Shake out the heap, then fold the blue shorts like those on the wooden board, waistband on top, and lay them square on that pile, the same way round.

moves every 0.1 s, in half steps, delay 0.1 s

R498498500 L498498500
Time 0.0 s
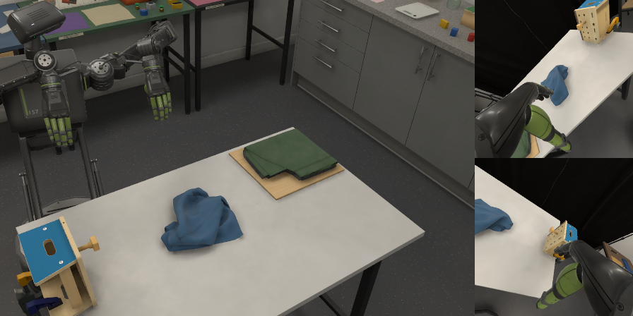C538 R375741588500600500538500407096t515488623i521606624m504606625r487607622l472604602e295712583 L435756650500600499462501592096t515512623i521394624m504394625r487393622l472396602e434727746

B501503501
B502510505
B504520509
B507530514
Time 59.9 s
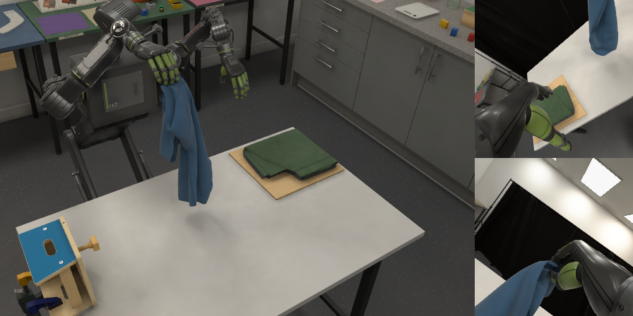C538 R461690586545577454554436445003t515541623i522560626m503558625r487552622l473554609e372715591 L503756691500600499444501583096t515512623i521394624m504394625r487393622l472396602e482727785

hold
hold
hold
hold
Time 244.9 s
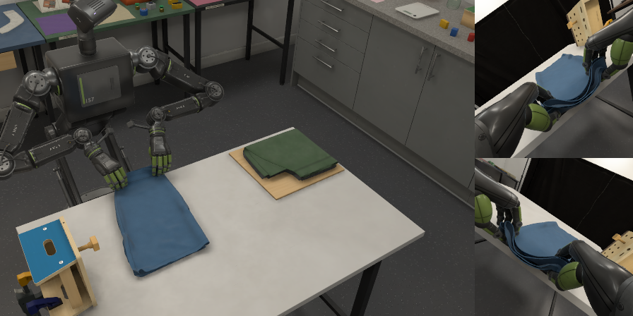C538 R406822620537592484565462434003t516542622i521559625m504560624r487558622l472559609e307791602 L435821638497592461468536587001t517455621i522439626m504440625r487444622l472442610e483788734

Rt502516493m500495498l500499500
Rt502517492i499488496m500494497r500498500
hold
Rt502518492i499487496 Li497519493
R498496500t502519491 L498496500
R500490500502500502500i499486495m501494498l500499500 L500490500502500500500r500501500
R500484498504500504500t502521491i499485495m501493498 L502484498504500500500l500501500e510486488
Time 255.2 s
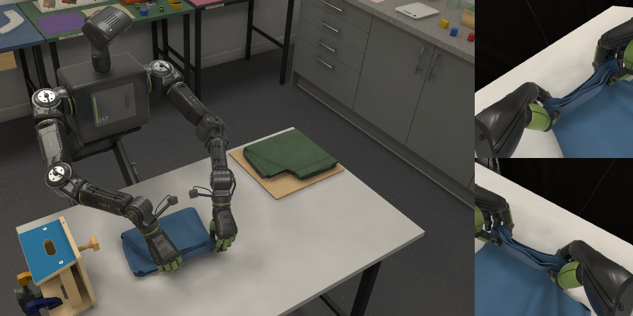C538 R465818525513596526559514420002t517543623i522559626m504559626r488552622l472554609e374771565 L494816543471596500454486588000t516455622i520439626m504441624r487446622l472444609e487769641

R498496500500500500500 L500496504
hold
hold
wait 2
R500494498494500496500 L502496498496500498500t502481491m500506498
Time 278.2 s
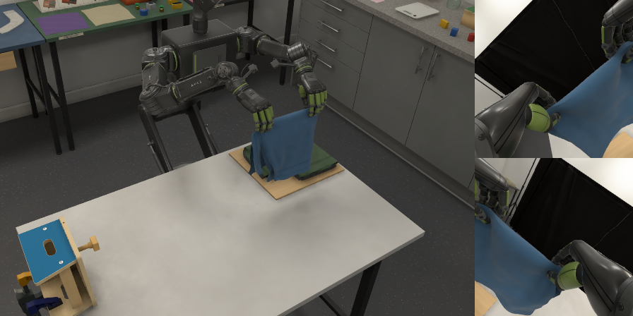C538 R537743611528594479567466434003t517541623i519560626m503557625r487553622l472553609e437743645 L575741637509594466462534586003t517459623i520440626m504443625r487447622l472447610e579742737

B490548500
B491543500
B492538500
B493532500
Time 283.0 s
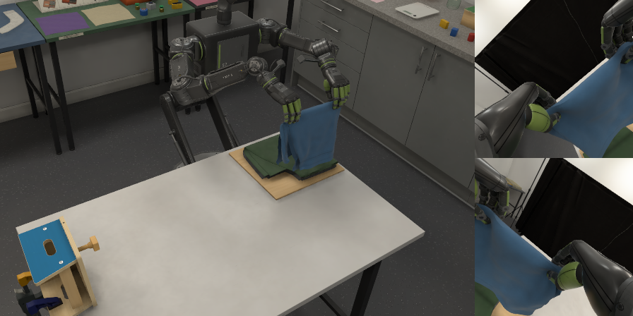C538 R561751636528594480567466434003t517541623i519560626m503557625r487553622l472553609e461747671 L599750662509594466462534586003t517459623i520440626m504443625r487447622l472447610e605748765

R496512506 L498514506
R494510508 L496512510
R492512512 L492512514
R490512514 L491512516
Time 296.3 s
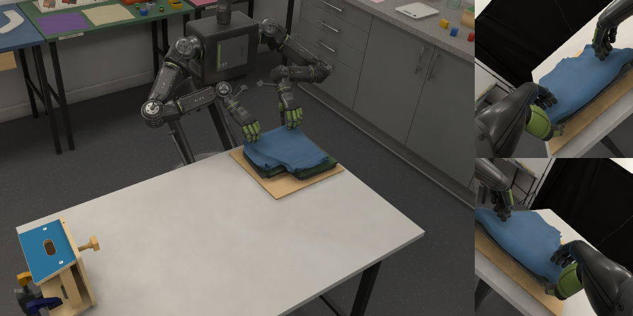C538 R528809686522596485569474432045t515517624i521577625m504577625r487578622l473580609e429783683 L566808712506596474460526588045t515483625i521423626m504423625r487423621l472420609e608788797

hold
hold
R500488502502498500500t500499500i500501500m500501500r500501500l500501500e500486494 L498490504t500501500i500499500m501499500r500499500l500499500
R500478502t500498500i500502500m500502500l500502500 L498480504500502500500t500502500r500498500l500498500
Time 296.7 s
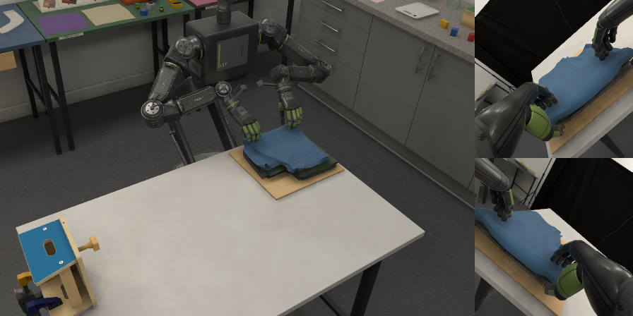C538 R528809687522597486569475432046t515516624i521577625m504577625r487578622l473580609e429783683 L566807712506597475460525588046t515483625i521423626m504422625r487422621l472420609e608788797

R498474502500498502500r500501500 L498474502m500499500e510484494
R498474500t500498500i500502500r500502500 L500474504500502500500t500502500i500498500m500499500
R498472500500498500500l500501500 L500472504500502500500l500499500
R498472502500496500500m500501500l500501500 L500472502t500502500m500498500r500499500l500499500
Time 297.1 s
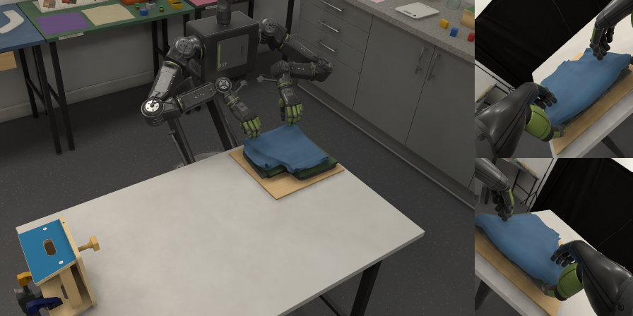C538 R527803686521597487570476433050t515514624i521579625m504579625r487580622l473582609e430780681 L566802713505597475462525589049t515485625i521421626m504421625r487420621l472418609e609785795

R498472502 L500472502502502500500l500499500
R498470500500498500500t500497500i500502500m500503500r500502500l500503500 L502470502502504500500t500503500i500498500m500497500r500497500l500497500
R498468498502498500500 L504468502
R498468496502496502500t500496500i500504500m500503500r500504500l500503500 L506468500502504502500t500503500i500496500m500497500r500496500l500497500
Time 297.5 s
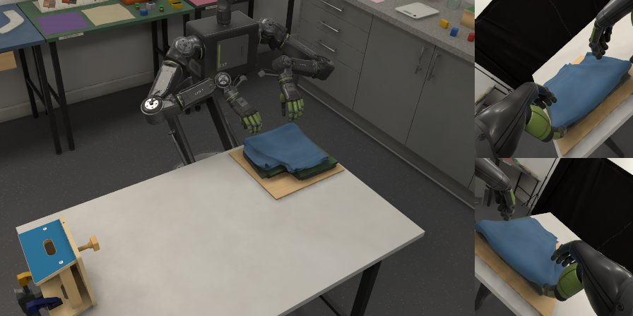C538 R527797686521597488571476434054t514513624i521581625m504581625r487581622l473584609e430777679 L566796713504597476464524590054t515488625i521419626m504419625r487418621l472416609e610782794

R498468490502496504500m500502500l500502500 L510468498504504502500
R498466486502498504500t501496500i500504500m500504500r500504500 L514468498504504502500t500504500i500496500m500497500r500496500l501499500
R499464482502498502500m500503500l500501500 L518466495
R499464480502496502500t500496500i500503500m500504500r500503500 L522464493502504502500t500504500i500497500m500496500r500497500l501498500
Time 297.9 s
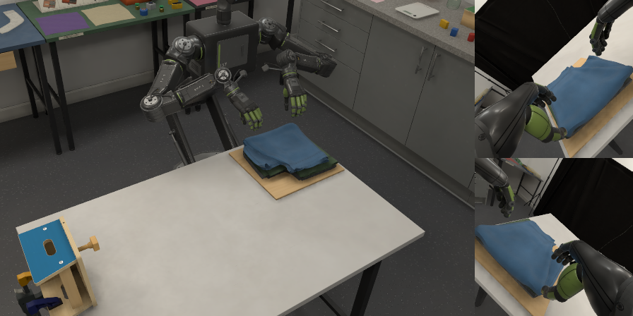C538 R527790683519598490573479435062t515509624i521585625m504585625r487586622l473587609e431773678 L569789712502598478466521592061t515491625i521415626m504415625r487414621l473414609e612778793

R499464476502496502500l501500500 L526464491504504502500
R499464472502496504500t500497500i500504500m500503500r500504500l500505499 L528464491504504500500t500504500i500496500m500496500r501497500l499495499
R499462468r500503500 L532464489504504500500
R499462466502498502500t500497500i500504500m500503500r500504500l500504499 L536462487504502502500t500504500i500496500m500497500r500496500l499496499
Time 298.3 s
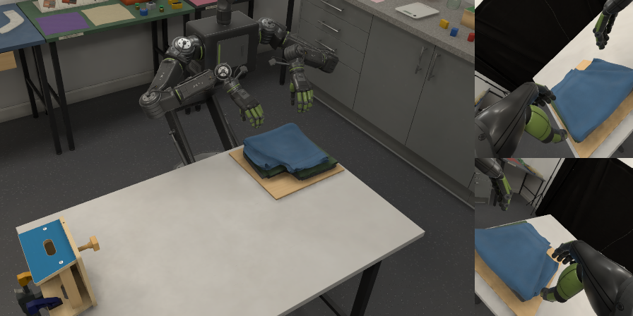C538 R527783677517598492576482437069t515505624i521589625m504588625r487589622l473591609e430768676 L574782710501598481469518593069t515495625i521411626m504411625r488411621l473410609e614773793

R501460464502496502500t500497500l500502499 L538460487502502502500
R501460462502496502500t500496500i499503500m500504500r500503500l500503499 L538460487502504502500t500503500i500497500m500496500r500496500l500497499
R499458460502498502500 L540458487504504500500m500497500
R499460462502498504500 L540462487504504500500e506470496
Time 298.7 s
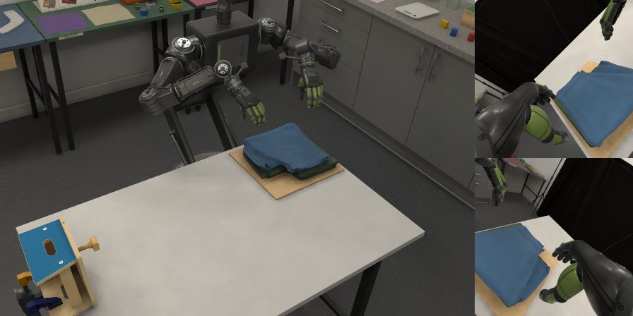C538 R527775669516599495578484439076t515502624i521592625m504592625r487593622l473593608e431763675 L583773707499599484471515595076t515499625i521408626m504408625r488407622l472406607e616768792

R499476478 L524476491
R500490494
hold
hold
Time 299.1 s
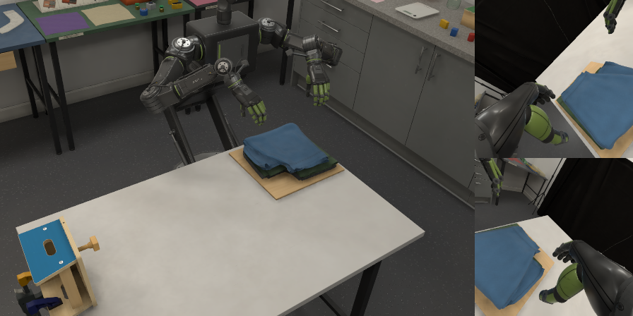C538 R527770664514599496578486439078t515501624i521593625m504593625r487593622l472595607e433761674 L587769705499599485473514595078t515500625i521407626m504407625r488406622l472405607e616764792

R518518503500496502500t500502500i500499500r500498500l500498501e512502498 L496518486502502500500t500498500i500502500m500502500r500502500l500502501
R540538503502492504500t500507500i500496500m500498500r500496500l500496502 L493536470504506500500t500495500r500504500l500504501
R548544500502492504500t500504500m500496500 L491544466504508500500t500498500i500503500m500504500r500504500
R544542503500492504500t500509500i500495500r500496500l500496501 L491544468504508498500t500498500i500503500m500505500r500505500l500504501
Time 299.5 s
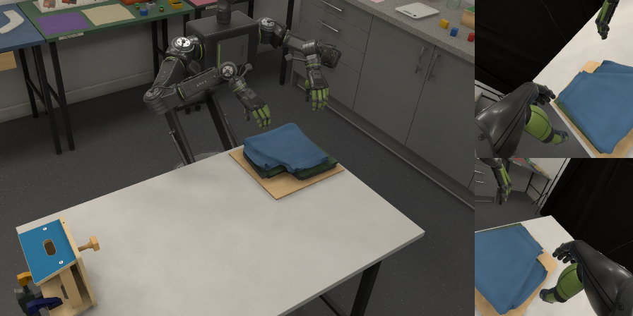C538 R533776665512599497581488442072t515505624i521590625m504592625r487591622l472592608e436762674 L586775701498599487475512596073t515497625i521409626m504408625r488409621l472408608e615766790

R540538505500492504500t500501500m500496500 L491540470504508498500t500498500i500503500
R538536505500492504500t500507500i500496500m500498500r500496500l500497501 L491536472504508500500i500503500m500505500r500504500l501503501
R536534503500492504500t501515499i500491500m500495500 L491536474506508500500t500498500i500503500m500503500
R532534501502492504500t500502500i501496500m500495500r500496500l500496500 L491536476504508500500t500498500i500503500m500504500r500504500l500504500
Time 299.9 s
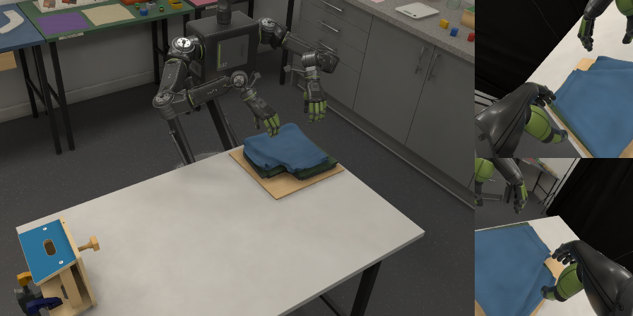C538 R542785665509600498585492447062t515511624i520585625m504588625r487587622l472589609e444766673 L584784694498600492481508598066t515495625i521412626m504414625r488414621l472412609e613769785

R528532501502492504500t500498500i501499500m500499500 L493532480504508500500t500498500i500503500
R524530503500492504500t499496500i500499500m500495500r500496500l500497500 L493530482504508498500t500497500i500504500m500504500r500504500l500504500
R520528501500492504500l500498500 L496528486504508498500
R516526501500492504500 L496526488504508500500t500497500i500504500
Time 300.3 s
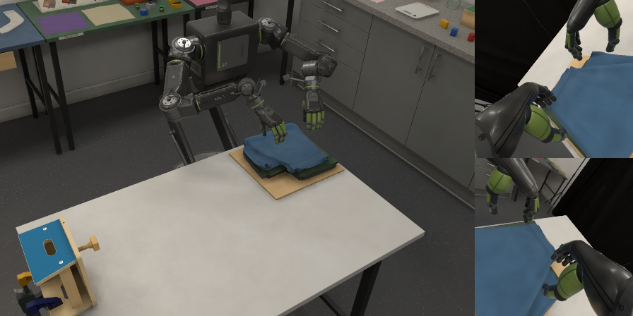C538 R548792665505600500588495453054t515513624i521581625m504583625r487582622l473584609e450769674 L583792689499600496488504599060t515492625i521417626m504418626r488418621l473416609e610772781

R510524502 L496524492t500497500
R508524502 L496524494
R508522502500500500500 L496522496t500497500
R506522502 L496520496t500496499i500503499m500502499
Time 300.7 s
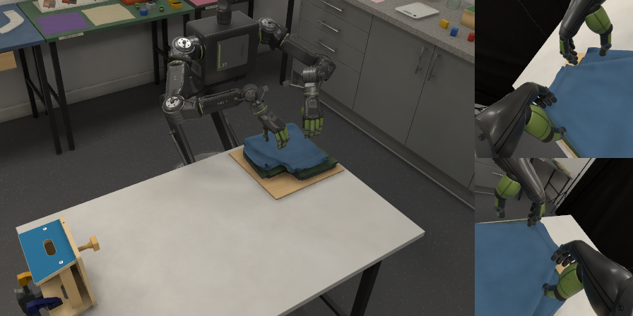C538 R550798665503600500589497455052t515514624i521580625m504580625r487581622l473583609e452771674 L583798687498600497491503600055t515489625i521420626m504419626r488419621l473417609e609774780

R506520502 L498520496t500498500i500500499m500501500
R506520502 L498520496t500499500i500499500
R506518502 L498518496m500499500
R504518502 L498518496
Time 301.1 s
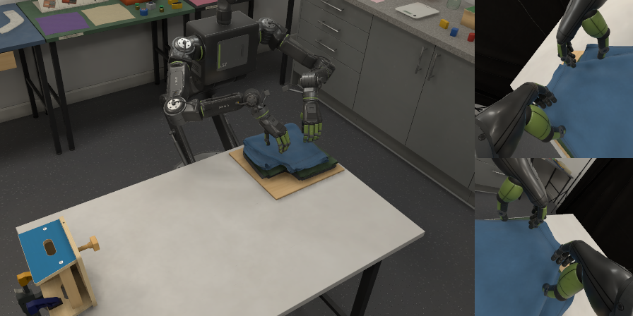C538 R552803665503600500589497455052t515514624i521580625m504580625r487581622l473583609e453773675 L582802686498600497490503600052t515487625i521420625m504420625r488419621l473417609e608777780

R502516502 L498516498
R502514502 L498514500
R502512502 L498512500
R500510502 L498510500
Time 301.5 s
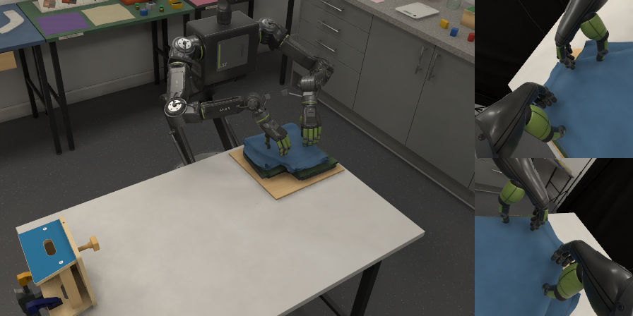C538 R553807665503600500590497455052t515514624i521580625m504580625r487581622l473583609e454775676 L582806685498600497490503599052t515487625i521419625m504420625r488419621l473417609e607779780

R498506500
hold
L500498502
hold
R500498502
R500500502 L498500502
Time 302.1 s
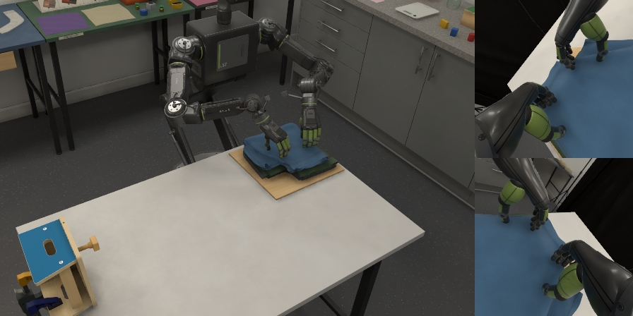C538 R553809665503600500589497455052t515514624i521580625m504580625r487581622l473583609e454776676 L582808685498600497490503599052t515487625i521419625m504420625r488419621l473417609e607779780

R500502502 L498502502
R498504502 L498504502
L500504502
R500500502
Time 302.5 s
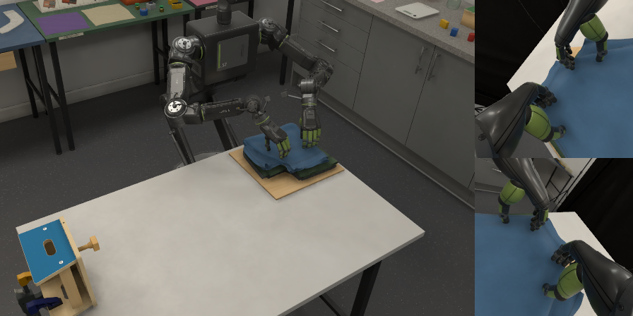C538 R553810665503600500589497455052t515514624i521580625m504580625r487581622l473583609e454777676 L582809685498600497490503599052t515487625i521419625m504420625r488419621l473417609e607780780

hold
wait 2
R498500500 L498500502
L498502500
L500502500
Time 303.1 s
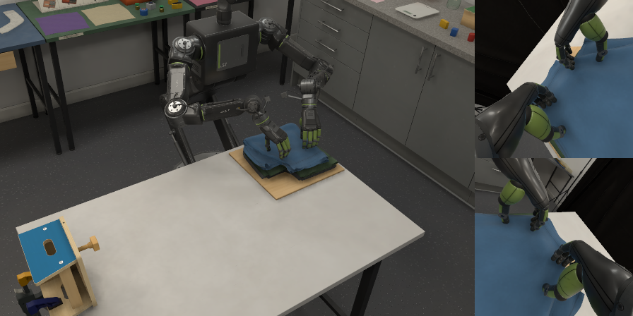C538 R553810665503600500590497455052t515514624i521580625m504580625r487581622l473583609e454777676 L582809685498600497490503599052t515487625i521419625m504420625r488419621l473417609e607780781

R500498502 L500502502
R502500502 L502500502
R502500500
R504498500 L504500500
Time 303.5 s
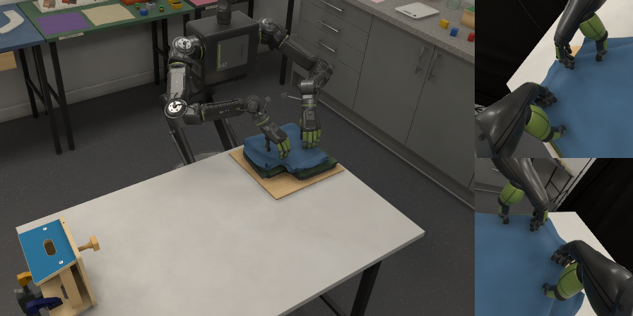C538 R553810665503600500589497455052t515514624i521580625m504580625r487581622l473583609e454777676 L582810685498600497490503599052t515486625i521420625m504420625r488419621l473417609e606780781

R506496500500498500500 L506500500
R506498498 L506498498m500500501
R508498496 L508498498500498500500
R508498496 L508498498t499500500
